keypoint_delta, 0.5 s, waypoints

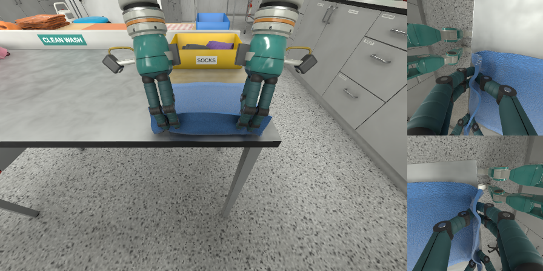R 87 199 220, -11 95 -30, -3 -31 -95, 0, tips 0 -7 146, 12 7 149, -12 6 147. L -69 200 223, 12 94 -32, -4 32 95, 0, tips 0 6 146, 12 -6 148, -12 -6 148. Base. Head 0 48. Camera 1037, 0 74 67, 100 0 0

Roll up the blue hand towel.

R504522548492467426491455432t500516492i500484493m500488494 L497523549505472431506454430t500485493i500515493m500512495 B500500500 E500500
